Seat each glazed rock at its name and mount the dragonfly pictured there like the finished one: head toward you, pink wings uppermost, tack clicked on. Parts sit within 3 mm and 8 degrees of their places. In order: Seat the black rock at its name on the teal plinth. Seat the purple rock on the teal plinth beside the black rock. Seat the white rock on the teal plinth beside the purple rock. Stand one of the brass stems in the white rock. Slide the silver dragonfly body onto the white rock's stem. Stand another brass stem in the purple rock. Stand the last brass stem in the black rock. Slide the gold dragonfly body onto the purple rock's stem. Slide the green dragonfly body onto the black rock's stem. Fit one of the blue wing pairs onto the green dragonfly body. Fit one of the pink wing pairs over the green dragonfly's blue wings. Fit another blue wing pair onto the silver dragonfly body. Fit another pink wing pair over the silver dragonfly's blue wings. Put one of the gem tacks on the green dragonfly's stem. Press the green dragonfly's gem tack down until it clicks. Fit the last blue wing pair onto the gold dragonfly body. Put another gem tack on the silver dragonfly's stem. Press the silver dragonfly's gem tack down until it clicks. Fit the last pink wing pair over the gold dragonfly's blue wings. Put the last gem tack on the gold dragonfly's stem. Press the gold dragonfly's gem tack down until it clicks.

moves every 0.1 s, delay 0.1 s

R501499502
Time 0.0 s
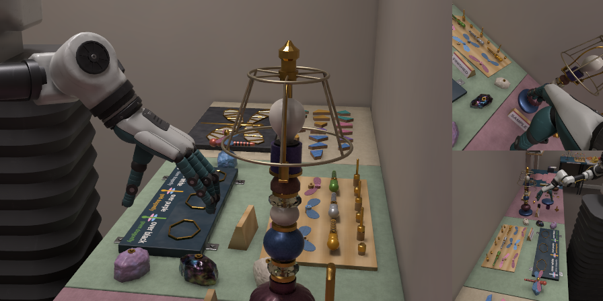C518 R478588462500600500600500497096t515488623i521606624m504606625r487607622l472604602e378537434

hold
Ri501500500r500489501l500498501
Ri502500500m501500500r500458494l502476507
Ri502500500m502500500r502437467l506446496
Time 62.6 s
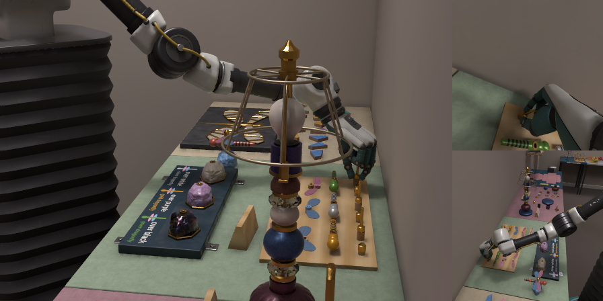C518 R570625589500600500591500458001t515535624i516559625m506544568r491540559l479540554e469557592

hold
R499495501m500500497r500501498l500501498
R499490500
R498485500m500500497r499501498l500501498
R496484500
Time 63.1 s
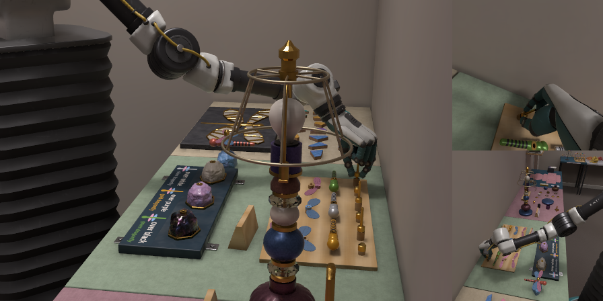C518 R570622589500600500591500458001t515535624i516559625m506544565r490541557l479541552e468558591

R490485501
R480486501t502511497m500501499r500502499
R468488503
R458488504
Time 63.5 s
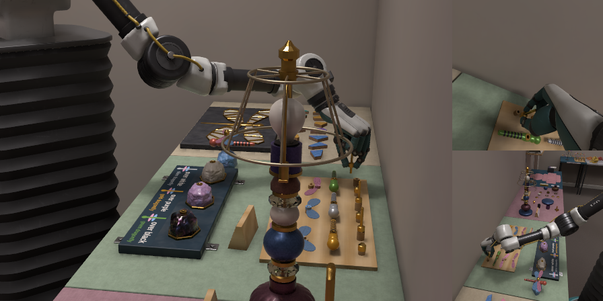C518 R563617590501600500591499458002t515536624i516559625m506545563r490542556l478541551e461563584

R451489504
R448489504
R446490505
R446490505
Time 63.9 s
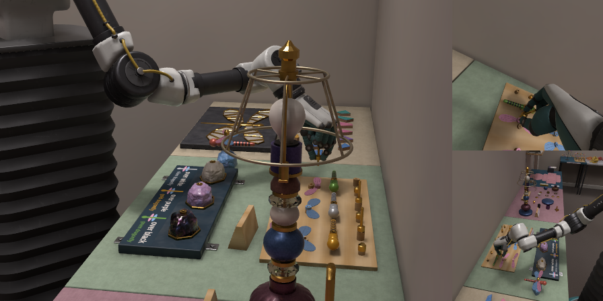C518 R543613591501600500591499458002t515536624i516559625m506545563r490543556l478541551e445568571

R446491505
R446492505
R446493505
R446493505
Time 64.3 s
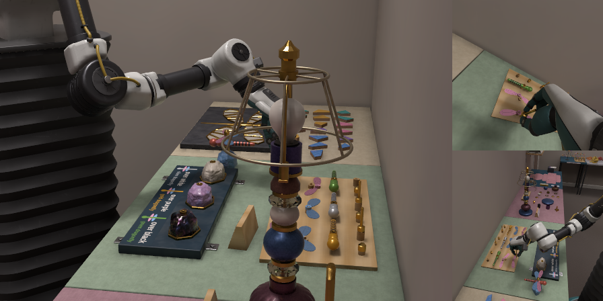C518 R524610593501600500591499458002t515536624i516559625m506545563r490543556l478541551e433570563

R447494505
R447495505
R451496505
R458498505
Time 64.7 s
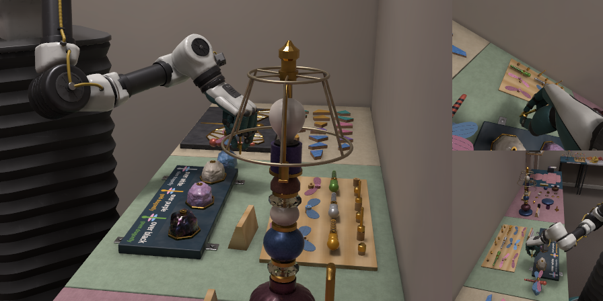C518 R500608595501600500591499458002t515536624i516559625m506545563r490543556l478541551e411571560

R467500504
R477503503
R487503502
hold
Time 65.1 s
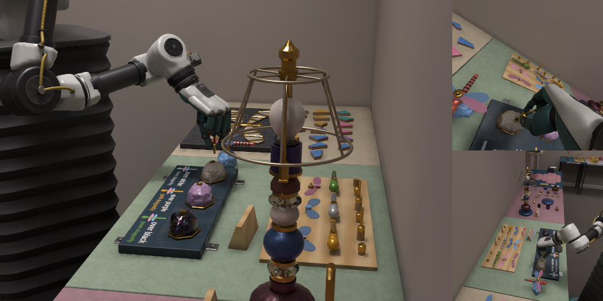C518 R490609596501600500591499458002t515536624i516559625m506545563r490543556l478541551e401571563

R499500502
hold
hold
hold
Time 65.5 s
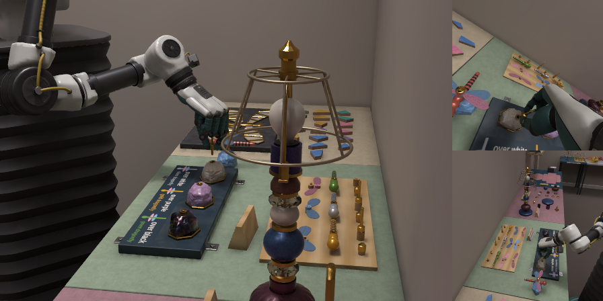C518 R489609596500600500591500458002t515536624i516559625m506545563r490543556l478541551e399571564

hold
hold
R501500502
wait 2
R500499502
hold
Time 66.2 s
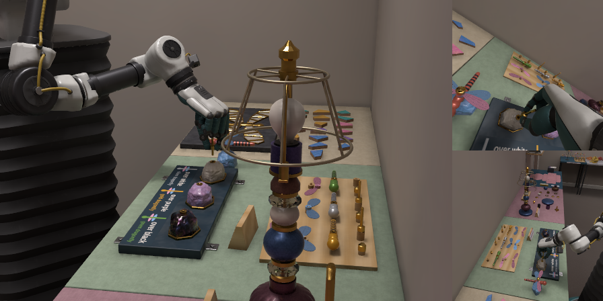C518 R490609596500600500591500458002t515536624i516559625m506545563r490543556l478541551e399571564

hold
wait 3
R500503500499500499500
R500507499
R500508500
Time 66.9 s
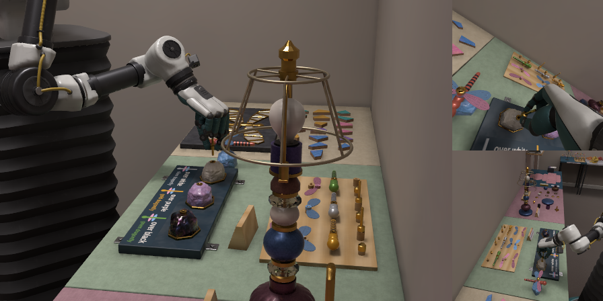C518 R490610596501600499591499458002t515536624i516559625m506545563r490543556l478541551e398572565

R500506501
R500505501
R500504501
hold
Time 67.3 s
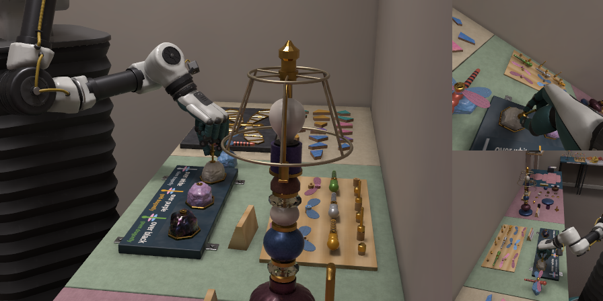C518 R490613596501600499591499458002t515536624i516559625m506545563r490543556l478541551e398571565

hold
hold
R500502501
R500504501
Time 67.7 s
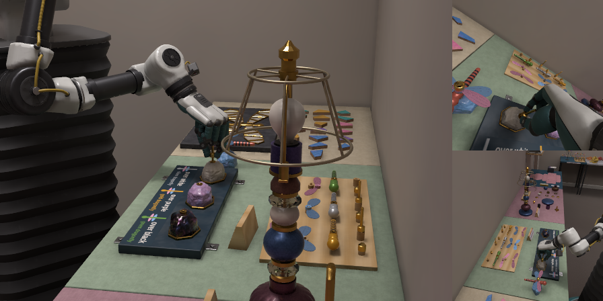C518 R490614596501600499591499458002t515536624i516559625m506545563r490543556l478541551e397571565

R500504502
R500503502t501509497i501492497
Rt500503499i500497499
Rt500499500i500501500
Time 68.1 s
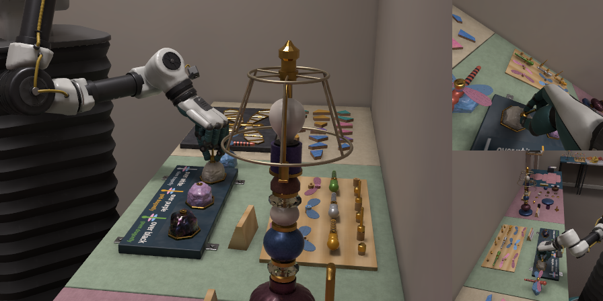C518 R490616596501600499591499458002t515535624i516560625m506545563r490543556l478541551e397572565

Rt500497500i500503500
Rt500495500i500505500
hold
Rt500496500i500501500m500499503r500499502l500499501
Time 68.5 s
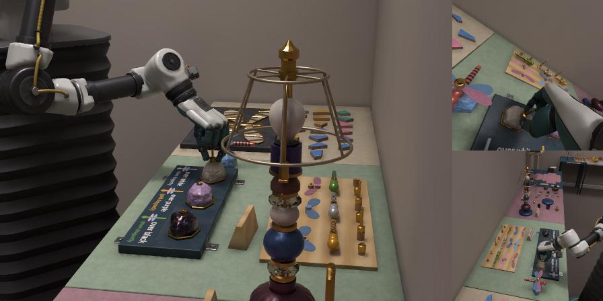C518 R490616596501600499591499458008t515532624i516563625m506545563r490543556l478541551e397572565

Ri499500500m500498504r500499504l500499503
Rm500499508r500497505l501497504
Rr500499506l501499505
hold
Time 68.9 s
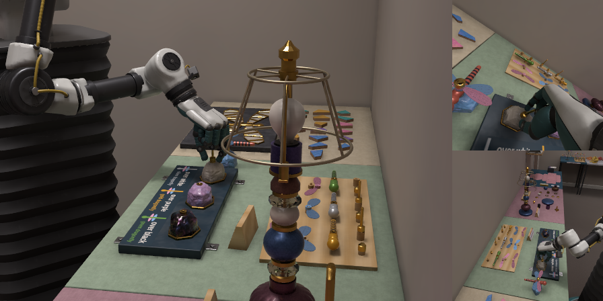C518 R490616596501600499591499458010t515529624i515565625m507543570r490540561l479539555e397572565

Rm500500502r500500504l500500502
Rm500500502l500500502
Rm500500502r500500502
R500495501t500496500i500505500m500500502l500500502
R500489501
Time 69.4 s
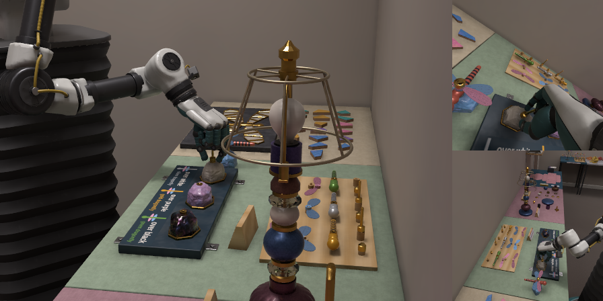C518 R490616596501600499591499458010t515529624i515565625m507543573r490540565l479539558e397572565

R502486496500499500500t500496500
R505488487500497500500
R511493477499495500500
R519497470500494501500
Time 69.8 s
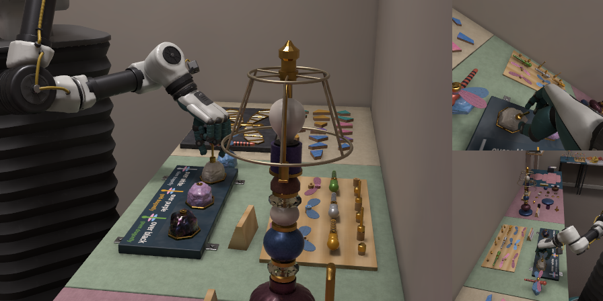C518 R490612593501600499592499460017t515525624i515569625m507543574r490540566l478539559e400569559

R527499468500494501500
R533500468500494500500
R538501469500494500500
R542501469500494500500
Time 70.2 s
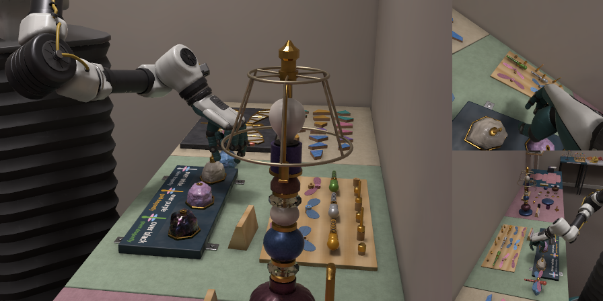C518 R500612580501600500595499468017t515524624i515569625m507543574r490540566l478539559e418551534

R544501471500495500500
R545501472500495500500
R546501473499496500500
R546501474499496500500
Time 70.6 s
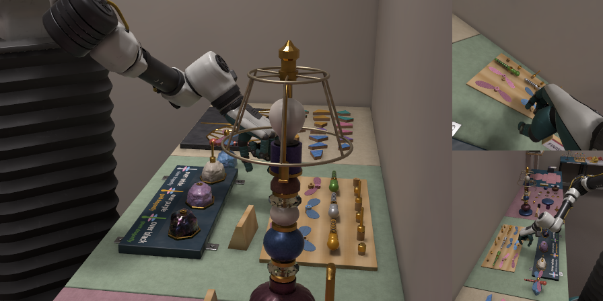C518 R520614566500600500597500476017t515524624i515569625m507543574r490540566l478539559e440530525

R546503475500496500500
R546504476500496499500
R544504479500497499500
R539504482499497499500
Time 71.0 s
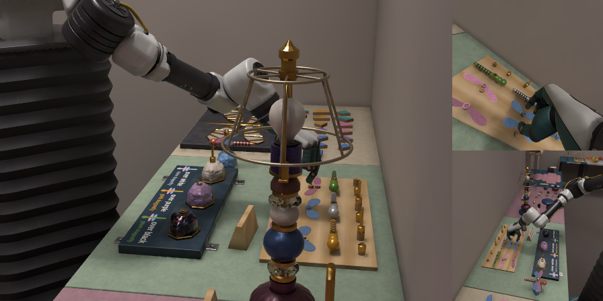C518 R539615555500600500598500481017t515524624i515569625m507543574r490540566l478539559e444539533

R531504487
R521505492499498500500
R513504496
hold
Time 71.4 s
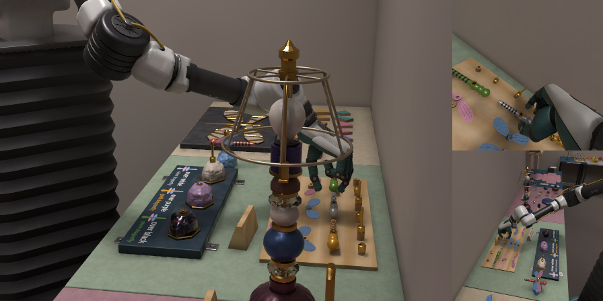C518 R551617550499600500599501484017t515524624i515569625m507543574r490540566l478539559e450546541

R501499500
hold
hold
hold
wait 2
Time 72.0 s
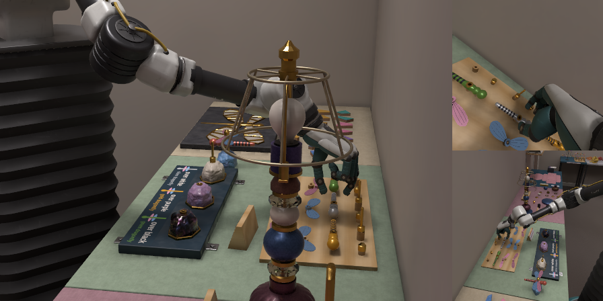C518 R552618549500600499599500484017t515524624i515569625m507543574r490540566l478539559e450547542

R498498500
hold
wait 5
R499503501
R499509502501501500500
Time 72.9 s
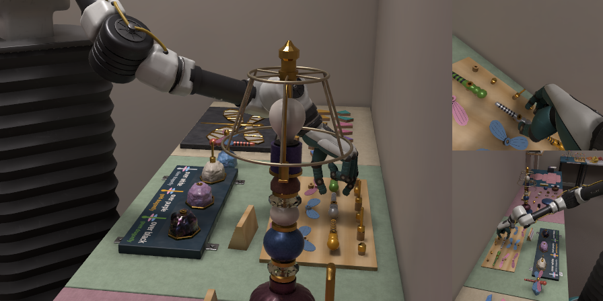C518 R551618549500600499599500484017t515524624i515569625m507543574r490540566l478539559e450547542

R499514502
R499514501
R499511501
R499508501
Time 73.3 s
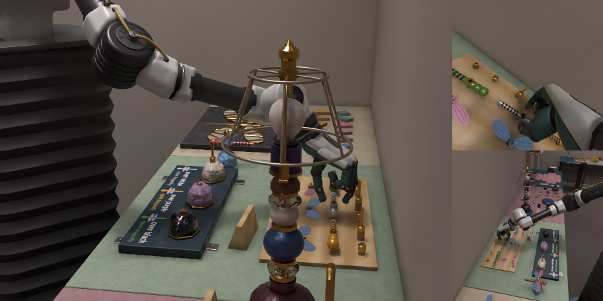C518 R551624549499600501599501484017t515524624i515569625m507543574r490540566l478539559e450551546

hold
hold
hold
Rt500505500i500496500
hold
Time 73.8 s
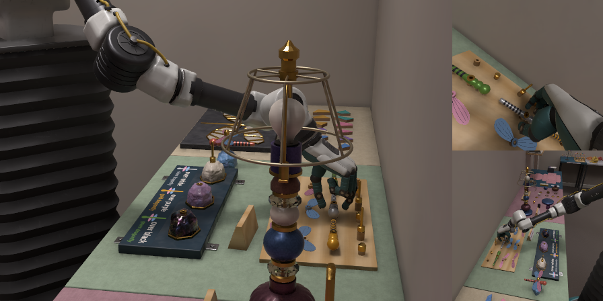C518 R551626549500600500599500484017t515524624i515569625m507543574r490540566l478539559e450552548

Rt500505500i500496500
Rt500504500i500495500
Rt500504500
Rt500504500i500495500
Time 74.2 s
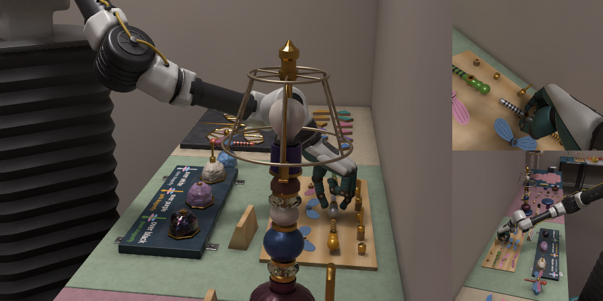C518 R551626549500600500599500484009t515530624i515565625m507543574r490540566l478539559e450552548

Rt500504500i500495500
Rt500504500i501495500
Rt500504500i501495500
Rt501504499i501496499
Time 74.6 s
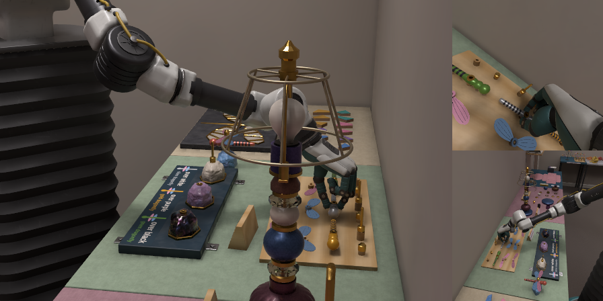C518 R551626549500600500599500484003t515534625i516560626m507543574r490540566l478539559e450552547

Rt501509497i501491497m500500498r500500498l501501498
Rt501514495i502486495m500500497r500500497
Rt501514495i502487495m500500497l501501497
Rt501515495i502485494m500500497r500500497
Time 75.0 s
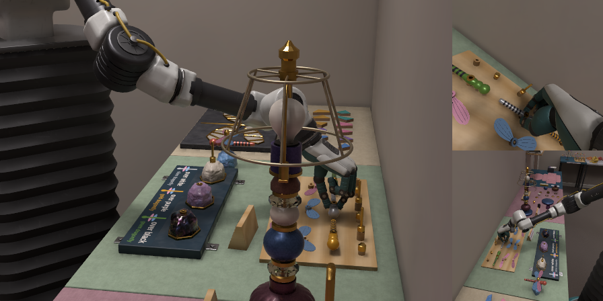C518 R551626549500600500599500484000t515535624i516558626m507543572r490541564l479540558e450552547

Rm500500497r500500497l500500498
Rm500500497l500500498
Rm500500497r500500497l500500498
hold
R499494501t502515495m500500497r500501497l500501498
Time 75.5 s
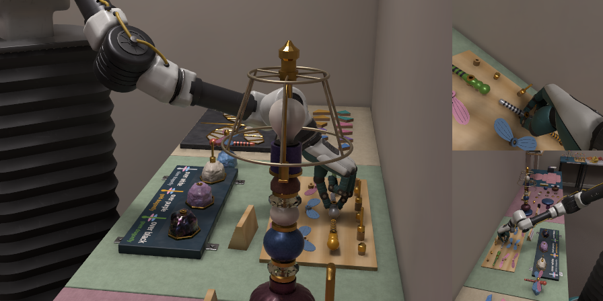C518 R551626549500600500599500484000t515535624i516558625m507544567r490540560l479540554e450552548

R499489501
R499484501m500500497l500501498
R499481501m500501498r499501498l500501498
R499476500
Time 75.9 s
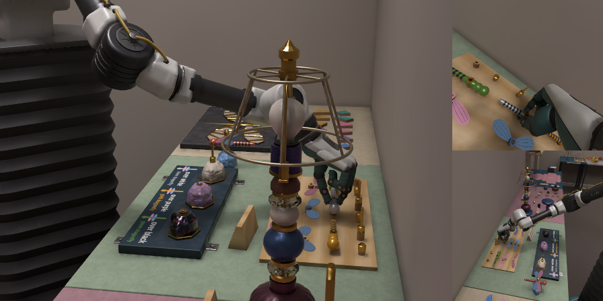C518 R551622549500600500599500484000t515535624i516558625m507544565r490541557l478541552e450550545

R499473501
R499474502
R499478501
R499486501
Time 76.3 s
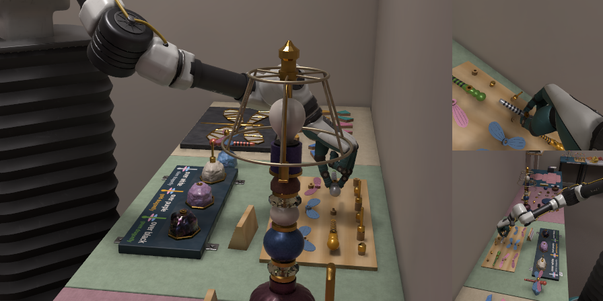C518 R551612549500600500599500484001t515535624i516558625m507545564r490542556l478542551e450540537

hold
hold
hold
B500502497
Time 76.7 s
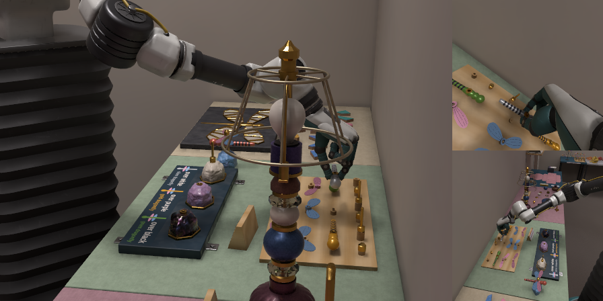C518 R551610549500600500599500484001t515535624i516558625m507545564r490542556l478542551e451539536

B500509486
B501519472
B502528458
B502536447
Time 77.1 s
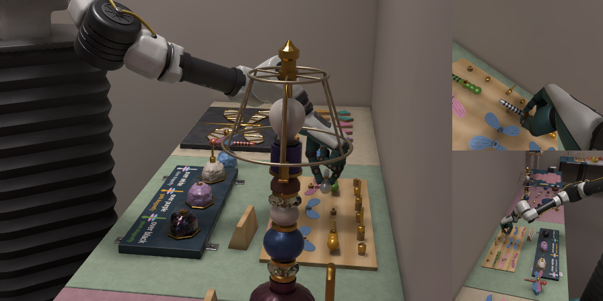C518 R541611543499600501597501476001t515535624i516558625m507545564r490542556l478542551e439538537

B502542437
B503547431
B504548429
B504547429
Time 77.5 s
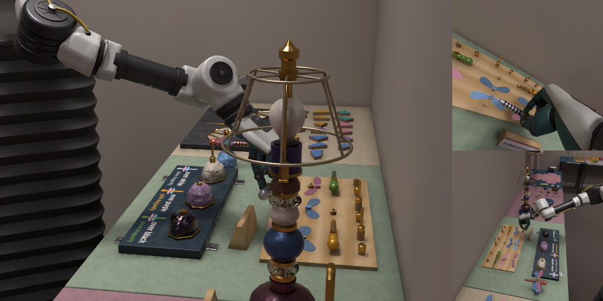C518 R514610532500600500591500459001t515535624i516558625m507545564r490542556l478542551e417538542

B504544433
B503539441
B502533450
B501525462
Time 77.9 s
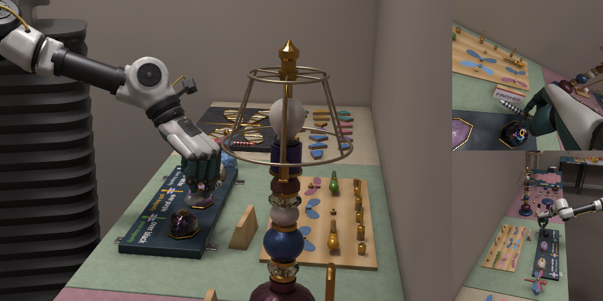C518 R480610525500600500581500441001t515535624i516558625m507545564r490542556l478542551e385539558

B501516476
B500506490
hold
hold
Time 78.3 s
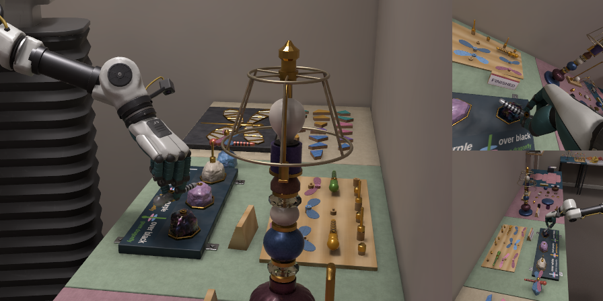C518 R473610524500600501578500437001t515535624i516558625m507545564r490542556l478542551e379539562

R500498501499500500500
hold
R499496504
hold
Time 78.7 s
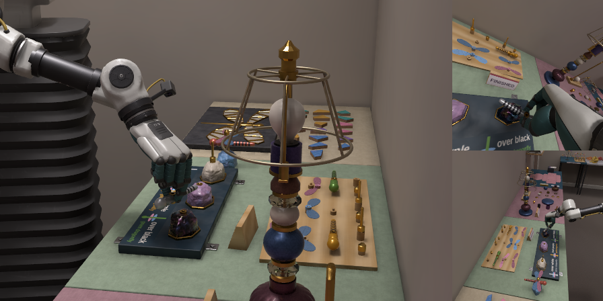C518 R473610524500600500578500437001t515535624i516558625m507545564r490542556l478542551e379539561

hold
hold
R501495506500502500500
R502491514500505500500
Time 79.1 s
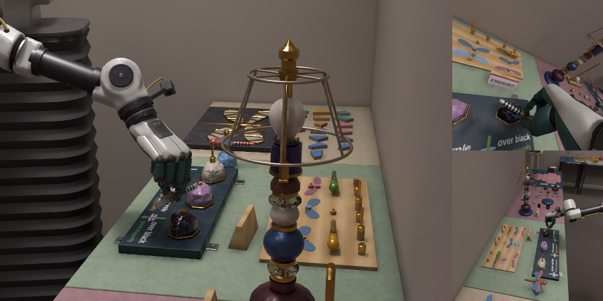C518 R473610524500600500577500437001t515535624i516558625m507545564r490542556l478542551e378539561

R504488523500509500500t503515495i502486495m500500499r500501500
R506489530500512500500
R508489538500515500500
R510489543500517500500
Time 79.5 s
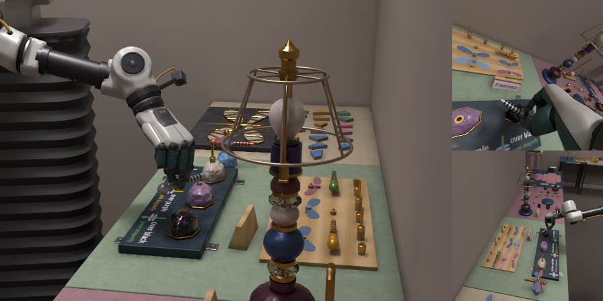C518 R476606536500600500566500425001t516535624i516558625m507545563r490543556l478542551e379544565

R510490545500518500500
R510491546500519501500
R510492546500519501500
R510492546500519501500
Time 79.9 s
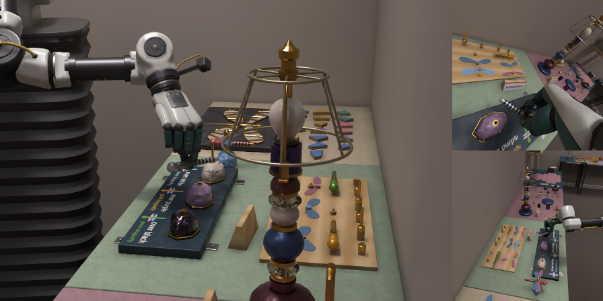C518 R479603551500600500547500412001t516535624i516558625m507545563r490543556l478542551e384557576

R510493545500519500500
R510493545500519500500
R509494545500518501500
R509494545500518501500
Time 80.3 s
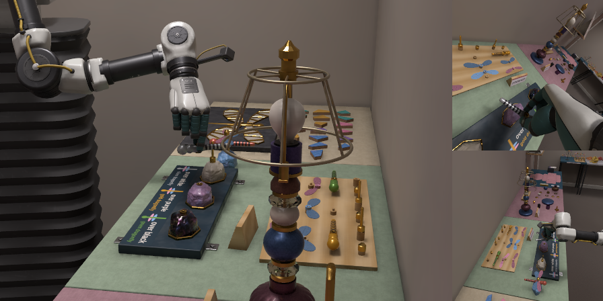C518 R484600572500600500519500402001t516535624i516558625m507545563r490543556l478542551e401570604

R509495545500519500500
R509495544500518500500
R508496538500516500500
R507498533500513500500
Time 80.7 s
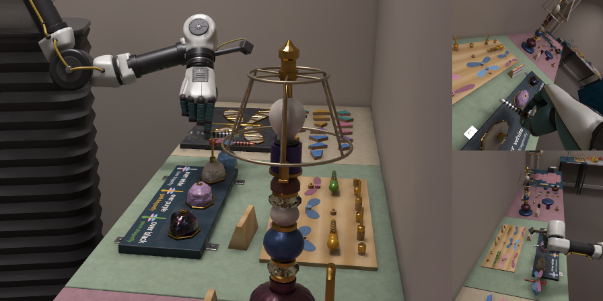C518 R488599587500600500497500400001t516535624i516558625m507545563r490543556l478542551e409571619

R504501524500510500500
R502502516500507500500
R501501508
hold
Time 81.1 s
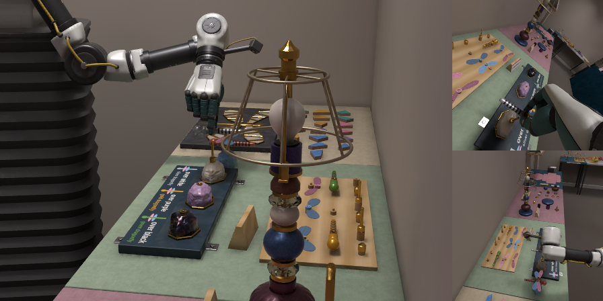C518 R490599596500600500484500401001t516535624i516558625m507545563r490543556l478542551e415569629

hold
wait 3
R498499500
hold
hold
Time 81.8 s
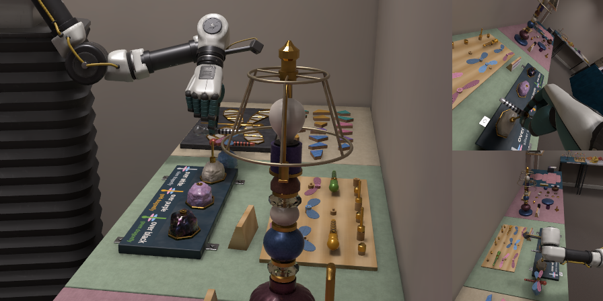C518 R490600596500600500484500401001t516535624i516558625m507545563r490543556l478542551e415569629

hold
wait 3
R499501501499500501500
R500504501498500503500
R500506501
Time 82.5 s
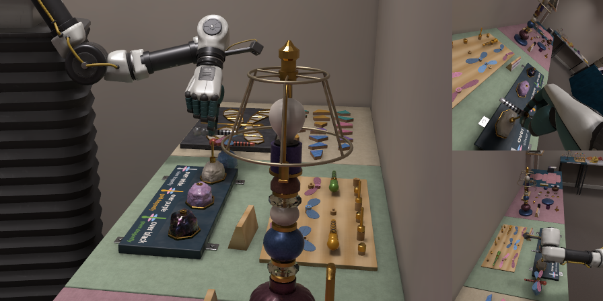C518 R490601596498600499484499401001t516535624i516558625m507545563r490543556l478542551e416569630

R500506501499500501500
R499505501
R499503501
R499503501
